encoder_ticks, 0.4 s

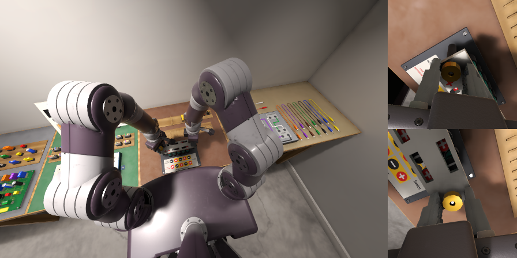R joints -22 12 29 120 0 19 -55, 323 -82 95, 0 0 -100, 98 -22 0, 33. L joints -19 9 33 120 -1 19 69, 321 101 95, -1 0 -100, 76 -65 -1, 33. Torso joints 739. Base. Camera 8 -15 750, 51 -11 -85, -22 -98 0
1795,2188,2375,3417,2043,2262,1425,33,1833,2151,2420,3410,2042,2263,2829,33,739,0,0,2048

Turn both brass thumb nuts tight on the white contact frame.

1794,2187,2374,3418,2039,2263,800,33,1832,2149,2421,3412,2045,2257,3458,33,739,0,0,2048
